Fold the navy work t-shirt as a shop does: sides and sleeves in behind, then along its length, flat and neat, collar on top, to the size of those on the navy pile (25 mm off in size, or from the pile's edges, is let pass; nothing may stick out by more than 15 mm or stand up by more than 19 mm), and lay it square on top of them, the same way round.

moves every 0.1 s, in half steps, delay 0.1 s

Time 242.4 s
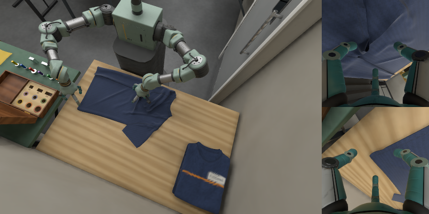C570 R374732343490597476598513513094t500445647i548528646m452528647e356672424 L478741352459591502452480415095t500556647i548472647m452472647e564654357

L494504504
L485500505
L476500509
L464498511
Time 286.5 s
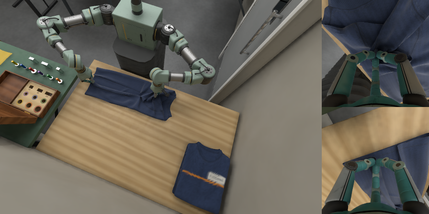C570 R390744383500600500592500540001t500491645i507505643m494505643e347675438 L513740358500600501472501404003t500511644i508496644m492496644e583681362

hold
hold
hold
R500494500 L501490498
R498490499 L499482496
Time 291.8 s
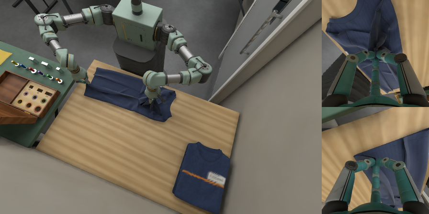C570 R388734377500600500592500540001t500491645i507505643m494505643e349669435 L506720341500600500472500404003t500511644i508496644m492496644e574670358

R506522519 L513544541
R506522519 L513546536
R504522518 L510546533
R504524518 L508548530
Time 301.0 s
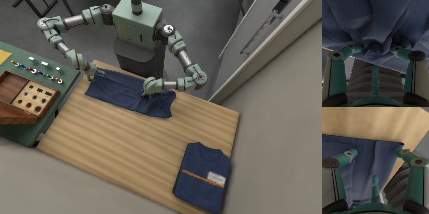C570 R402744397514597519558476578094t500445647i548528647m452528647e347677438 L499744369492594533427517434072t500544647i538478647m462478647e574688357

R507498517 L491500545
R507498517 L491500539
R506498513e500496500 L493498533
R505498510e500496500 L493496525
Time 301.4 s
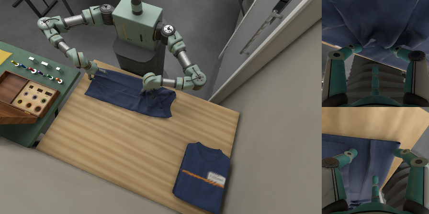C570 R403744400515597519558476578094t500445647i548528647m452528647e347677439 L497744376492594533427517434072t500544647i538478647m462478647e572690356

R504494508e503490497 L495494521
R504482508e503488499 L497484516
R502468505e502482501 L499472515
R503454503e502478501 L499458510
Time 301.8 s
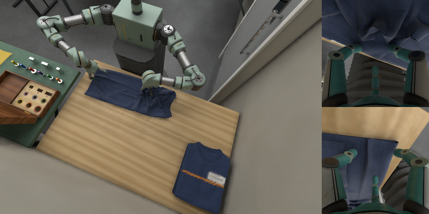C570 R404742401515597519558476578094t500445647i548528647m452528647e347675439 L497742378492594533427517434072t500544647i538478647m462478647e571689356

R503448503 L499452508
R503448503 L500452506
R501452503 L500458506
R501464503 L501468504
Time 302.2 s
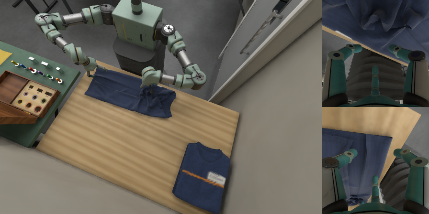C570 R404734401515597519558476578094t500445647i548528647m452528647e347671440 L496735379491594533427517434072t500544647i538478647m462478647e571685355

R502474501 L501478503
hold
hold
L499496502
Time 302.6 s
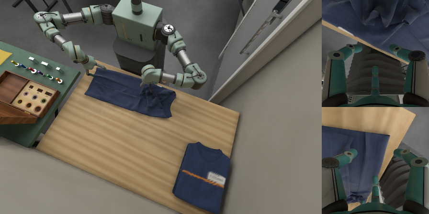C570 R404731401515597519558476578094t500445647i548528647m452528647e347669440 L496732379492594534427517434072t500544647i538478647m462478647e571684355

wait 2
R502496501 L502498501498498499500
R505494498t500501500i499499500m501499500 L503498497496498499500
R511492493497498497500 L507498492492496497500t500496499i495503499m505503499
R518490491495498496500t500503500i498499500m502499500 L510498489491494495500t500497500i497502500m503502500
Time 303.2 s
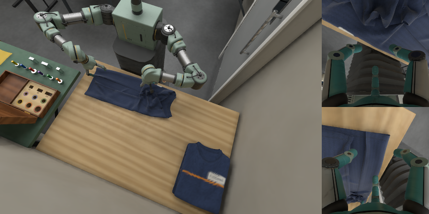C570 R405731400515597519558476578093t500445647i548527647m453527647e347669439 L497732378492594532427516433071t500544647i537478646m463478646e571684355

R524486487494496494500t500504500i495498500m504498500 L513500486489490494500t500497500i497502500m503502500
R529484483492496493500t500502500i497499500m503499500 L514500484486488493500t500494499i493505499m507505499
R535484478490496492500t500502500i496498500m504498500 L513502481483488494500t500499500i499501500m501501500
R537484479490496492500t500506499i492495499m508495499 L513502481483488494500t500496499i494503499m506503499
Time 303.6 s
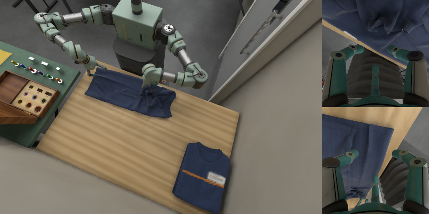C570 R409729397518597515555477580086t500448647i544526647m456526647e348669437 L499733375494597524432513428057t500538646i531482646m468482646e572682356

R537484479490496492500t500501500i498499500m502499500 L512504483483488494500t500498501i500500501m500500501
R537484479491496490500t500506499i493496499m507496499 L512506483484488492500t500498500i497502500m503502500
R537486479491496490500t500501500i501501500m499501500 L512506483484488492500t500499501i500500501m501500501
R539488480491496490500t500503500i500499500m501500500 L510508482484486492500t500498500i497502500m503502500
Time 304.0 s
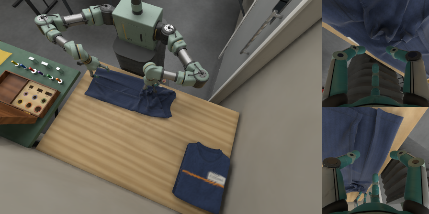C570 R417726392523597510551479583075t500453646i539523646m461523646e350669434 L501734371496599513439508421054t500536646i530483646m470483646e573681356

R539490480491496490500 L510510484483486494500t500494499i493504498m507504498
R539490480491496490500t500503501i499499501m501499501 L510516484485486495500t500495500i496502500m503502500
R538492482490496492500t500503500i495498500m505497500 L509524486485488495500t500496500
R538494482490496492500t500503500i497499500m502498500 L508532488485488495500t500499500i498501500m502501500
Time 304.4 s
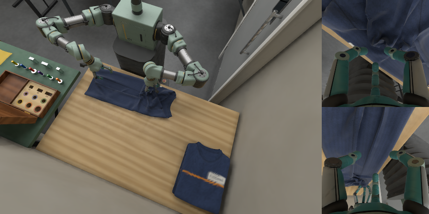C570 R423725389528596505549481585071t500456647i537522646m463522647e352670430 L503738368499600504445503416044t500531646i526485646m474485646e573681356

R538496482490496492500t500504499i495498499m504497499 L507538492t500495499i492504498m508504498
R538496482490496492500t500502500i499499500m501499500 L504538495t500499500i499501500m501501500
R538498482489496494500t500503500i496497500m505497500 L503532499t500495499i495503499m505503499
R538498482489496494500t500500501i501500500m500500501 L500524500t500500501i501500501m499500501e503508499
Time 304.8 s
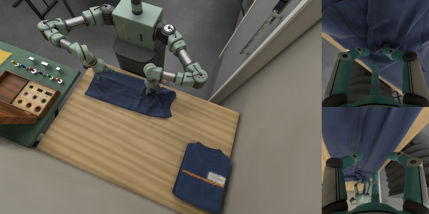C570 R429725385531595501546484587065t500459646i535520646m465520646e354672426 L503744367500600501447501415037t500528646i522487645m478487645e573684356

R540500482489494496500t500504500i496498500m504498500 Lt500497499i495503499m505503499
R539500484489496496500t500501500i499500500m501500500 L499504502t500498501i498501501m502501501
R541500485489496496500i500500501m500501500 Lt500497501m502501501
R541502485489496494500t500501500i500500501m501500500 Lt500494501i498501501m502501501
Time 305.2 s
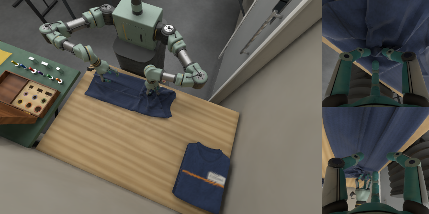C570 R435725382533594496543489589061t500461647i533519646m467519647e357673422 L503745367500600501447501415030t500525646i519489646m481489646e573684356

R541502485489494494500t500501500m499500500e519506475 Lt500496501i497502501m503502501
R541504485489494496500t500501500m500499500 Lt500495500i496502500m504502500
R541504485489496496500t500504500i495497499m505497499 Lt500495500i496502500m504502500
R541506487489496496500t500501500i499499499m501500500 L501500503t500494500i495503500m505502500
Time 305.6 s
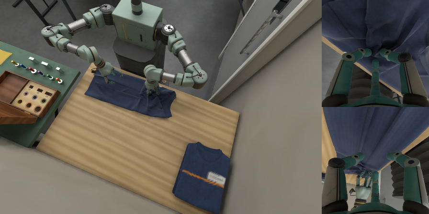C570 R443726378536593491540494591057t500463647i532518647m469518646e360674418 L503745367500600501447501415020t500518647i515491646m485491646e573684356

R541506487489496496500t500504499i494497498m505497499 Lt500495500m504502500
R540508489489496496500t500501500i499499500m501500500 Lt500495500i496502500m504502500
R536508489489496496500i500500501m499500500 Lt500494500i495503500m504503500
R530506492491496495500t500499501i502501501m498501501 Lt500494500i495503500m504503500
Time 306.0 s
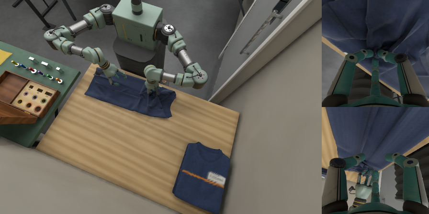C570 R449728376538592487538498592053t500465646i530517646m471517646e364676414 L504746367500600501447501415010t500513647i511493647m488493647e573684356

R521504495 Lt500494500i495503500m504503500
R513502498496498499500 Lt500494500i495503500m505503500
R506500500 Lt500494499i494503499m505503499
Lt500492499i493504499m506503499
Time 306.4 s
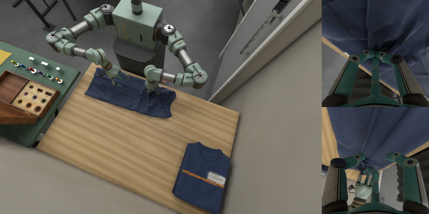C570 R452728375539591485537500593056t500464647i531518647m469518647e365677412 L504746367500600501447501415004t500509648i508495649m490495648e573684356

Lt500496498i496502498m508504498
Lt500492496i492505495m508505496
Lt500487493i485509491m514508491
Lt500483491i480512487m519511487
Lm519511488
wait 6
L499494502499500502500
L502490501
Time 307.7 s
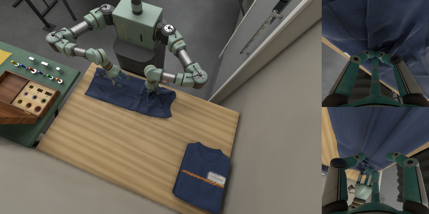C570 R452728375539591485537500593056t500464647i531518647m469518647e365677412 L504745367499600501447500415002t500508648i508495648m491495649e573684356

L504482499502500507500
L509474499503500510500
L513470498504498512500
L517468500505498515500
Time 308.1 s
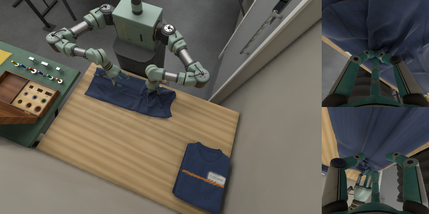C570 R452728375539591485537500593056t500464647i531518647m469518647e365677412 L505742366495600502448499415002t500508648i508495648m491495648e577683359

L518474498505500515500
L520478496505500517500
L520486496505500517500
L523490495507500517500i481511488
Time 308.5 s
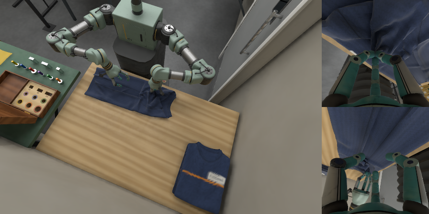C570 R452728375539591484537500593056t500464647i531518647m469518647e365677412 L508739365486599505448497415002t500508648i508495648m491495648e586683365

L525494496507500515500
L525494496507500515500
L527494497505500515500
L527494495505500517500
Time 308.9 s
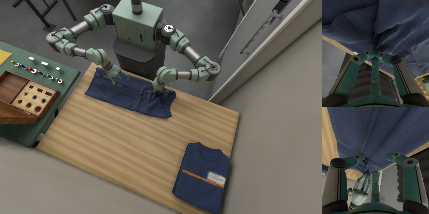C570 R452728375539591485537500593056t500464647i531518647m469518647e365677412 L512738364476597510448496414002t500508648i507495648m492495648e594684372

L527496495505500515500
L525496496504500514500
L518498498503500510500
L513498500502500507500
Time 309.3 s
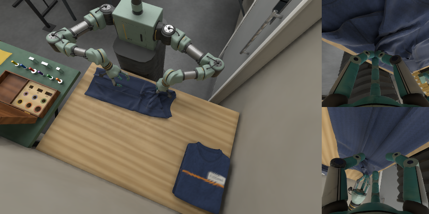C570 R452728375539591485537500593056t500464647i531518647m469518647e365677412 L516738363469594512449494414002t500508648i507495648m492495648e601685379

L506498502
hold
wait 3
R504498501
R511498498t500501500i499500500m501499500
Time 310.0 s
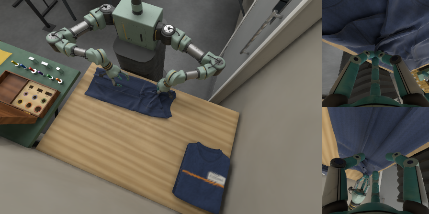C570 R452728375539591485537500593056t500464647i531518647m469518647e365677412 L517738363468594513449494414002t500508648i507495648m492495648e602685380

R522498493
R534500488t500502499i498499499m502499499
R544502484t500501500i499499500m501500500
R549504481t500501500m501499500
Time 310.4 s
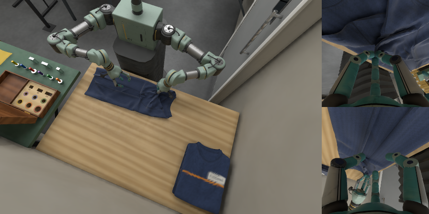C570 R456729373539591485537500593053t500466647i530518646m470517647e369677408 L517738363468594513449494414002t500508648i507495648m492495648e602685380

R552506480
R552508480t500501500
R552510480
R550512479i499499500m501500500
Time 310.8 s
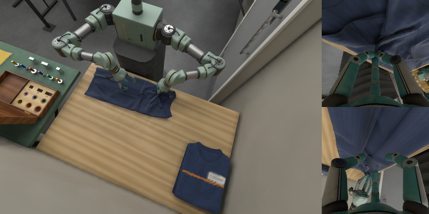C570 R466730369539591485537500593052t500466647i530517647m470517647e377679402 L517738363468594513449494414002t500508648i507495648m492495648e602685380

R547512480
R547514480t500501500
R545516482t500505499i495497499m506497499
R545520482t500501500i499500500m501500500
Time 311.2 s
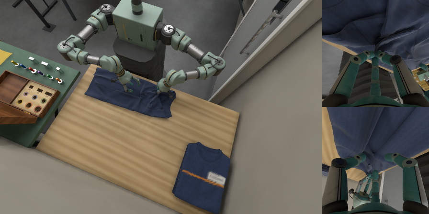C570 R473733365539591485537500593050t500467647i529516647m471517647e385680397 L517738363468594513449494414002t500508648i507495648m492495648e602685380

R543526481t500504499i495497499m505497499
R540530482t500500501i500500501m500499500
R535532485m500500501
R530530487t500499500i500500501m500500501
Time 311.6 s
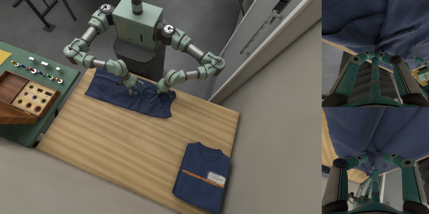C570 R481737362539591485537500593043t500470647i526515646m475514646e392684393 L517738363468594513449494414002t500508648i507495648m492495648e602685380

R520524490t500501500m500501500
R515514495t500501500
R507506498
hold
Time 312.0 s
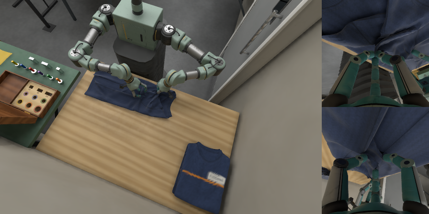C570 R484742360539591485537500593043t500470647i525515647m475515646e395686392 L517738363468594513449494414002t500508648i507495648m492495648e602685380

Ri501500500
Rt500503499i498499499m503498500
Rt500505499i494497498m504497499
Rt500509497i489494496m509494497
Rt500511496i485492494m513492494
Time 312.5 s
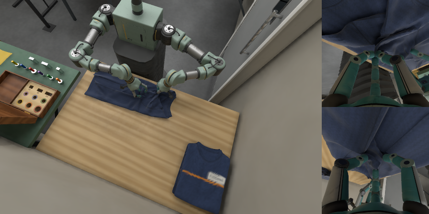C570 R485742360539591485537500593036t500474646i522513646m477514646e395686392 L517738363468594513449494414002t500508648i507495648m492495648e602685380

Rt500510497i488493495m512493495
Rt500507498i491495497
Rt500504499m505497499
Rt500504500i496498500
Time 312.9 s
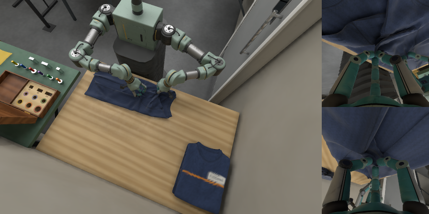C570 R485742360539591485537500593008t500485642i508505641m490506641e395686392 L517738363468594513449494414002t500508648i507495648m492495648e602685380

R499500502t500503500i497498500m503498500
Rt500503500m503498500
Rt500504499i496498499m504498499
R499498504i496498498m505498498
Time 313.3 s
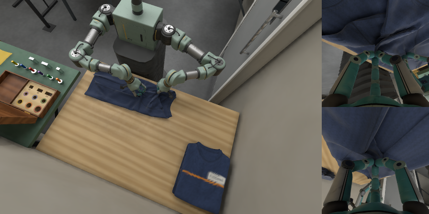C570 R485742360539591485537500593004t500488643i507504642m491505642e395687392 L517738363468594513449494414002t500508648i507495648m492495648e602685380

Rt500504499i495497498m505498498
hold
Rt500504499
Ri494497498m506497498
Rt500505498i494497497
hold
Rt500506498i493496497m507497497
hold
Ri493496496
Rt500507497i492496496m508496496
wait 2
Ri491495495
hold
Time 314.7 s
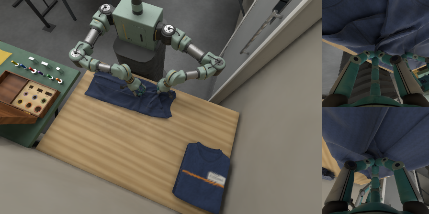C570 R484742360539591485537500593002t500489645i507504644m492504644e395687392 L517738363468594513449494414002t500508648i507495648m492495648e602685380

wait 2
R497494501t500507496 L498492499
R496492499 L498486495
R496484494 L496476488
R494480492 L491466482
R492472487 L488454473
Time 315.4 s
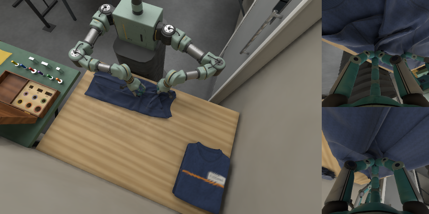C570 R484741359539591484537500593002t500489645i507504644m492504644e395685392 L516735361468594513449494414002t500508648i507495648m492495648e601684379

R491468482 L487444466
R488464479 L484440461
R487462476 L483440458
R487462476 L482442455
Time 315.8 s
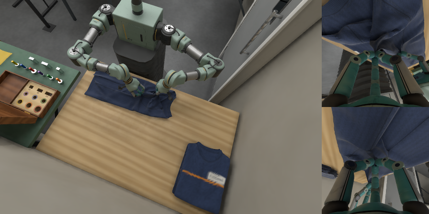C570 R482735355539591485537500593002t500489645i507504644m492504644e395682392 L514726355468594513449494414002t500508648i507495648m492495648e597682374

R488462475 L480444453
R486464472498500499500 L479444450
R487464470 L478444448498500499500
R486464468496500499500 L479444446496500501500
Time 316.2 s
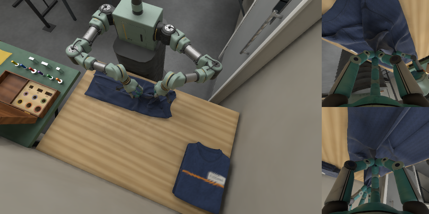C570 R480730350539591484537500593002t500489645i507504644m492504644e395678392 L511717346468594513449494414002t500508648i507495648m492495648e591678369

R487462466 L477444445
R485464465496502499500 L475446443496498501500
R485464463496502499500 L474448440496498501500
R483466462496502499500 L473452438493498502500
